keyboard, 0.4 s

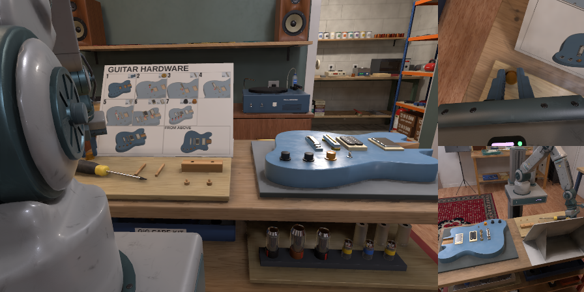R -372 238 694, -17 90 40, 92 0 40, 18. Camera 1134, -1 31 95, 100 2 0

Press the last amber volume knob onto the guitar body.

> d1 r31 e1 x5
